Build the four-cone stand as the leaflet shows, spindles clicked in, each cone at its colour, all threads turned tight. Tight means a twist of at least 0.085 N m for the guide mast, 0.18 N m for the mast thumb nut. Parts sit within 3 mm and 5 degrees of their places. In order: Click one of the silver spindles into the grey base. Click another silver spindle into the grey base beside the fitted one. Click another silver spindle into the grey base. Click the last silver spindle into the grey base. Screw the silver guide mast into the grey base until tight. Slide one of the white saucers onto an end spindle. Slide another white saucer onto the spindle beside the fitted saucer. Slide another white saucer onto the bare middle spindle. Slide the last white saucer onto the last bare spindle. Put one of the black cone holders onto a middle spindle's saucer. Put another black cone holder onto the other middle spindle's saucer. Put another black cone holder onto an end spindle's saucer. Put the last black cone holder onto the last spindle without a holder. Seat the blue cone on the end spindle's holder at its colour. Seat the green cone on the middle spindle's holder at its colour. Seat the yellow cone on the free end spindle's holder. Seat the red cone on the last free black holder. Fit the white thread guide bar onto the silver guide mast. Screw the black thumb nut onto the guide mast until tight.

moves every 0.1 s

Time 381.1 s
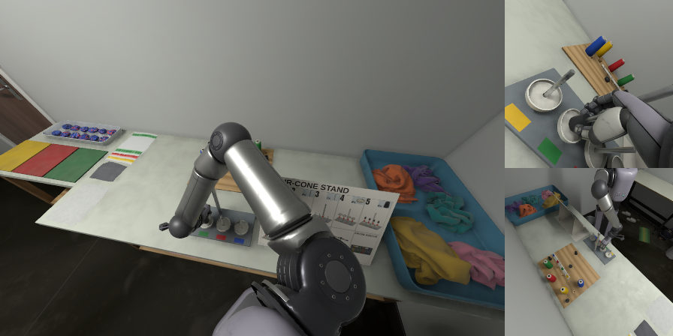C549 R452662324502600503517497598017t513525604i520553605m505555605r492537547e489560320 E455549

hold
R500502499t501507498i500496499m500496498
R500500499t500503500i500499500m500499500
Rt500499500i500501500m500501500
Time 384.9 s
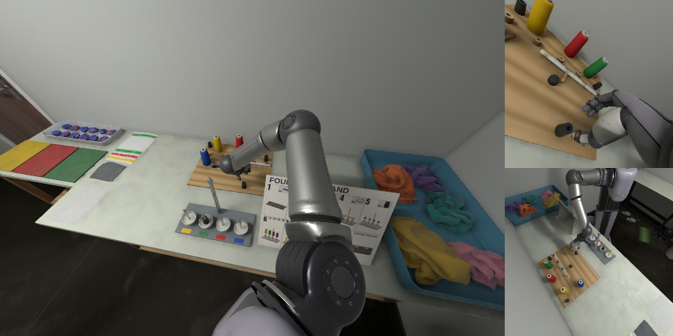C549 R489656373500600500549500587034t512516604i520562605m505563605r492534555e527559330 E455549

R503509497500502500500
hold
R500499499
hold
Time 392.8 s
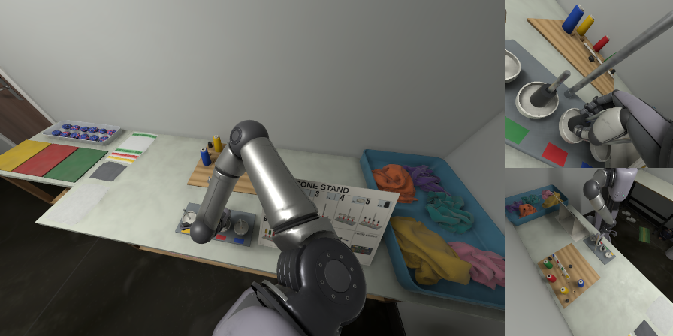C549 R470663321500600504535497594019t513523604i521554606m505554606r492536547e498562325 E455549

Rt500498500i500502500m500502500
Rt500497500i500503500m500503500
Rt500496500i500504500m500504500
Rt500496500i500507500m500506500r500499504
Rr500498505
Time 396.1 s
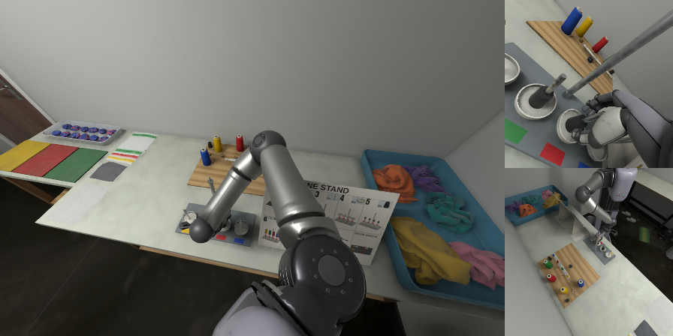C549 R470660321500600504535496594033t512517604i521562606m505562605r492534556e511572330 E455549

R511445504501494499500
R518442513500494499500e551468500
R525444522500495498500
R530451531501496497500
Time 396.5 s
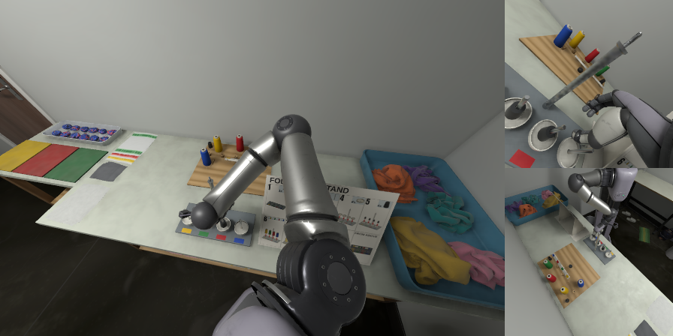C549 R476641325501600504528495596034t512516604i520563606m505563605r492534556e526561330 E455549

R534458537501497497500
R535465542502497497500
R537470545502498497500
R538474548502499496500
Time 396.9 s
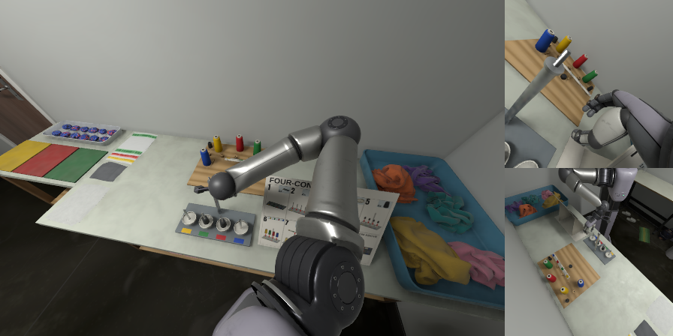C549 R488628339504600506525493597034t512516604i520563606m505563605r492534556e551561325 E455549

R538477549502500496500
R538481550502500496500
R539483551502501496500
R539484551502501496500
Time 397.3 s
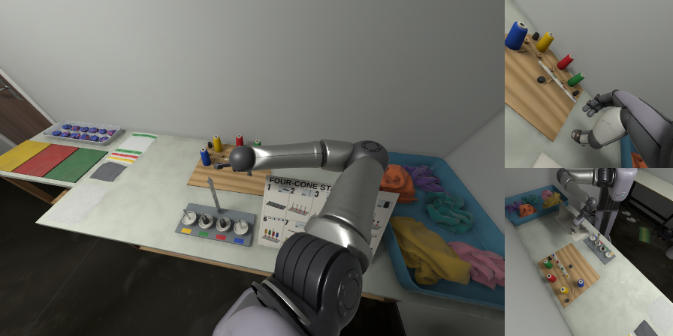C549 R501621357508599508524491597034t512516604i520563606m505563605r492534556e567573317 E455549

R540484551502502495500
R540484551502503495500
R540484551502504496500
R540484551502505496500
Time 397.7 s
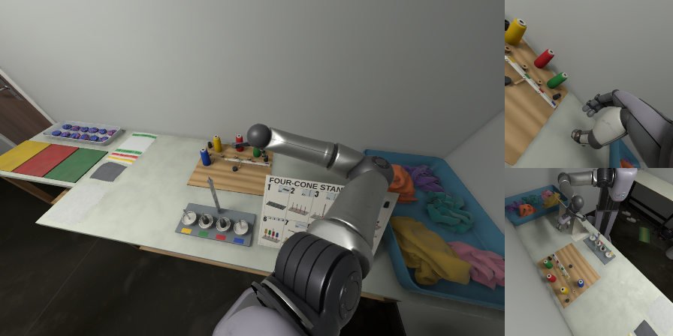C549 R516615375513599509527488596034t512516604i520563606m505563605r492534556e571579313 E455549

R541485551502506496500
R541485550502507496500
R542485550502509497500
R543486549502512498500
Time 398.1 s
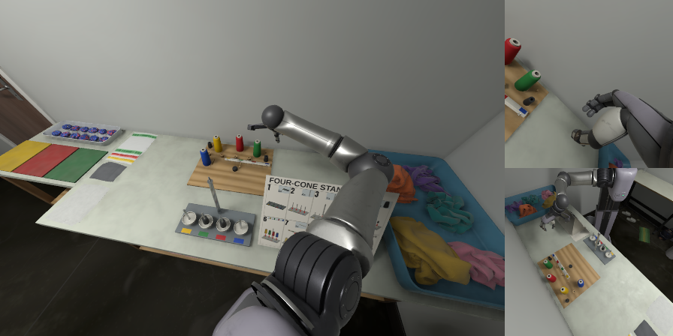C549 R531610393518598509534486593034t512516604i520563606m505563605r492534556e570576315 E455549

R544488549502515499500
R545490549501517499500
R545493548501517499500
R544500548501512500500
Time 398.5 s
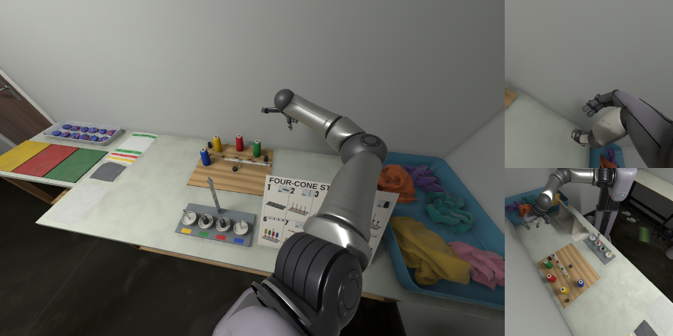C549 R547608410520598505551485585034t512516604i520563606m505563605r492534556e561566320 E455549

R540507546
R530513537502499500500
R519515527502494500500
R509511515502493500500
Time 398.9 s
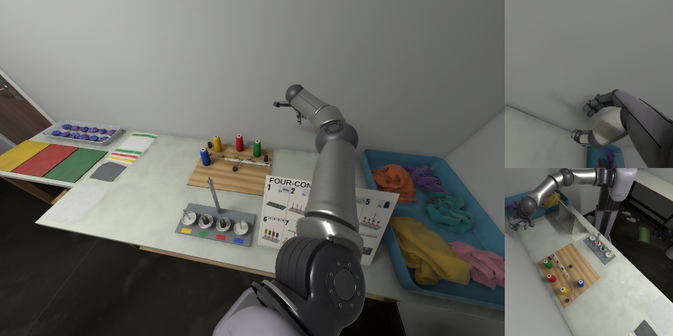C549 R559611424520598505553485583034t512516604i520563606m505563605r492534556e548564326 E455549

hold
hold
hold
R499500498
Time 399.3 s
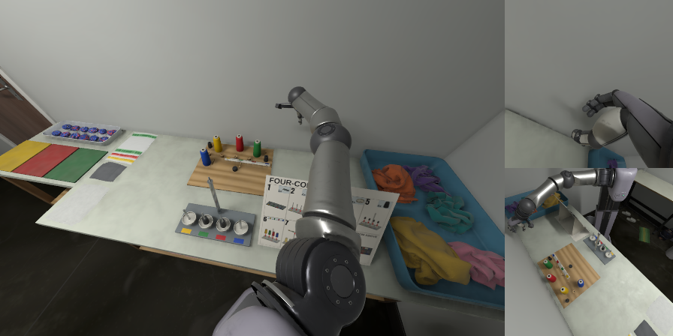C549 R560613426520598507550484585034t512516604i520563606m505563605r492534556e546566327 E455549

hold
hold
B502501500
B506504500
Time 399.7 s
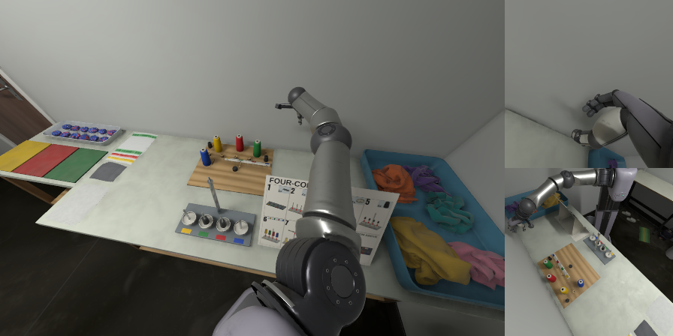C549 R560613426520598507550484585034t512516604i520563606m505563605r492534556e546566327 E455549

B513509500
B521514500
B528519499
B533523499
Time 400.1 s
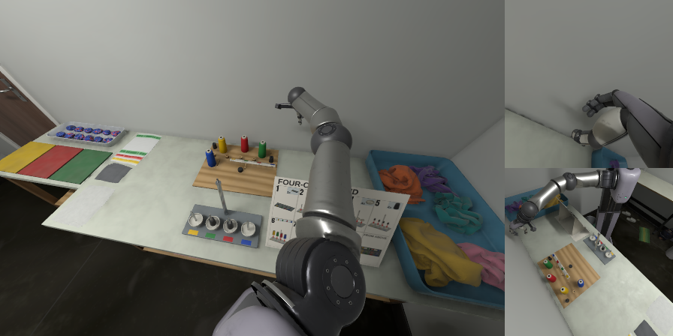C549 R559613426520598507550484585034t512516604i520563606m505563605r492534556e546566327 E455549

B539526499
B544529500
B548533499
B551535499
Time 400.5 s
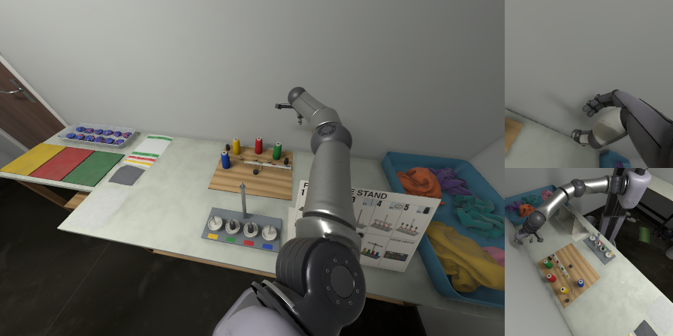C549 R559613426520598507550484585034t512516604i520563606m505563605r492534556e546566327 E455549

B554537499
B556538500
B558539499
R499499499 B558539499
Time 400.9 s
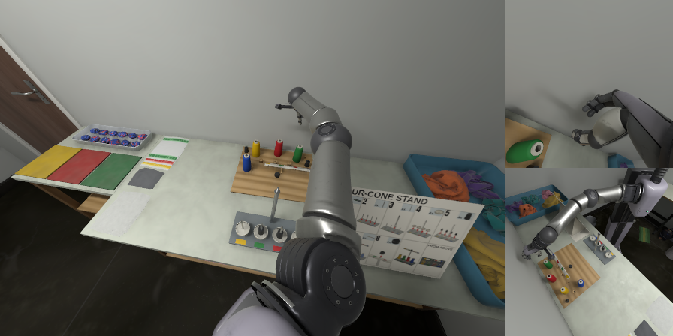C549 R560613426520598507550484585034t512516604i520563606m505563605r492534556e546566327 E455549

B558539499
B556538499
B553536499
B550534499
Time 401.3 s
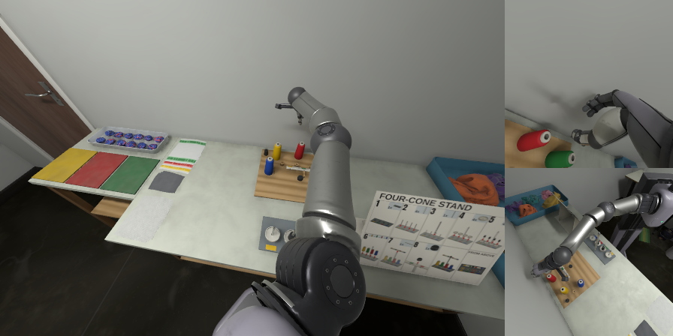C549 R560613426520598507550484585034t512516604i520563606m505563605r492534556e547566327 E455549

B547532500
B542529500
B536525499
B531521499
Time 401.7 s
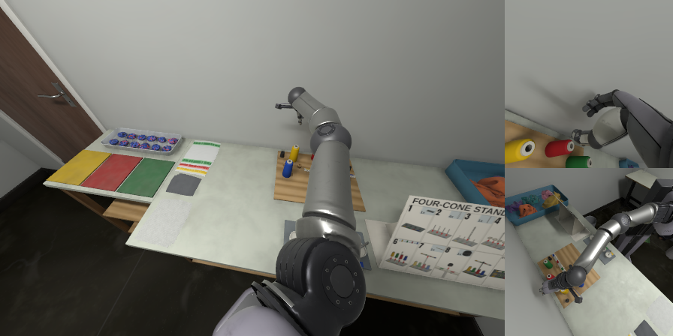C549 R560613426520598507550484585034t512516604i520563606m505563605r492534556e547566327 E455549

R502499498500500500500 B525517500
R501499498 B518512500
B511507500
hold
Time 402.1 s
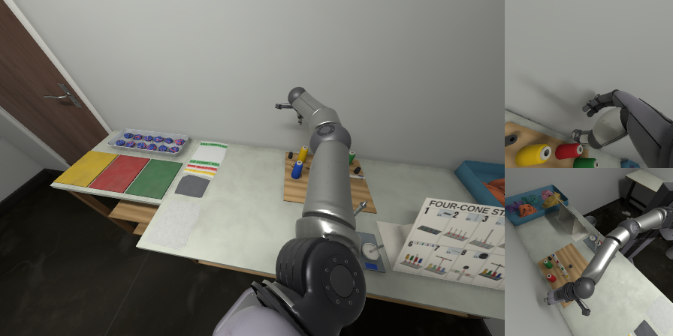C549 R560613426520598507550484585034t512516604i520563606m505563605r492534556e547566327 E455549

hold
hold
hold
hold
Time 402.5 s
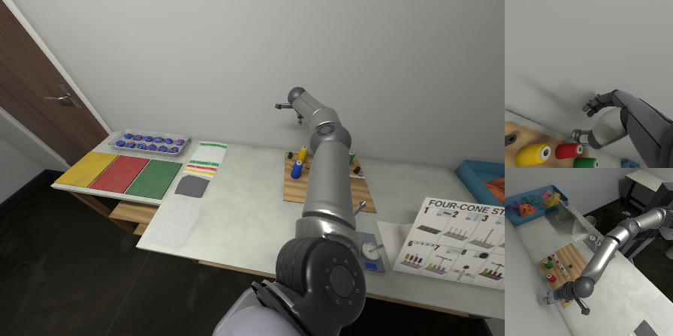C549 R560613426520598507550484585034t512516604i520563606m505563605r492534556e546566327 E455549

hold
R500502498e500504500
R501507498e500509500
R500514498e499516500
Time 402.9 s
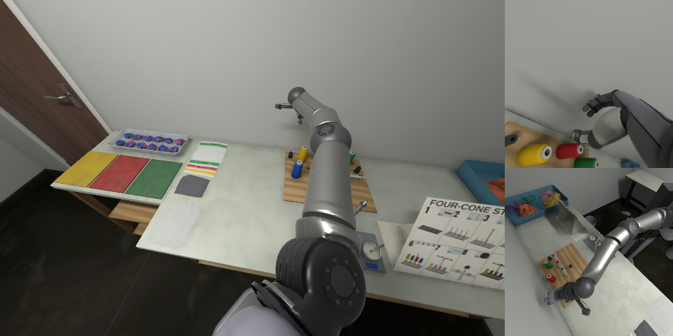C549 R560613426520598507550484585034t512516604i520563606m505563605r492534556e546566327 E455549

R499521499e499523500
R499527499e499527501
R500530499e499528501
R500526498e500525500
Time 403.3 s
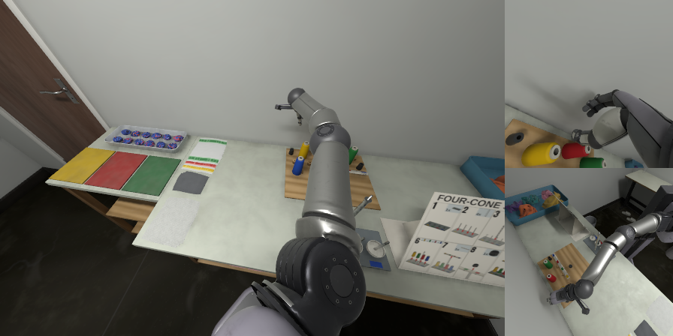C549 R560615426520598507550484585034t512516604i520563606m505563605r492534556e546567327 E455549

R500526498e500526500
R499523498e500525500
R500522498e499525500
R500524498e499526500
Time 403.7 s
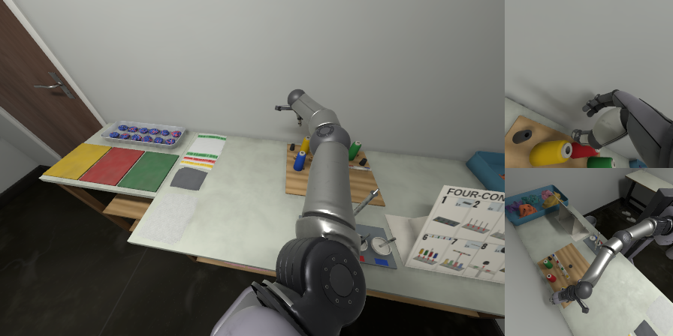C549 R560615426520598507550484585034t512516604i520563606m505563605r492534556e546567327 E455549

R499526498e499527500
R499528499e499529500
R499525499e499527500
R500525499e499528501
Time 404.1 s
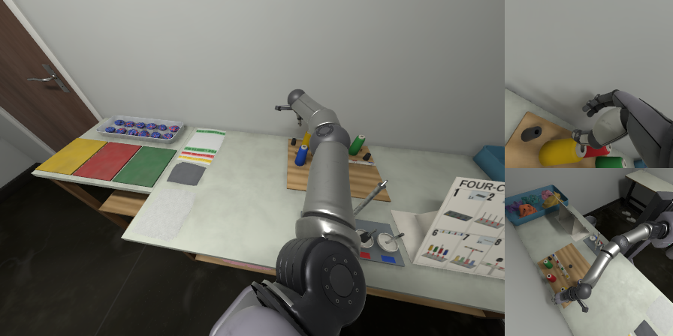C549 R560615426520598507550484585034t512516604i520563606m505563605r492534556e546567327 E455549

R500523498e500526500
R499525498e500527500
R499526498e500528500
R499526499e499529500
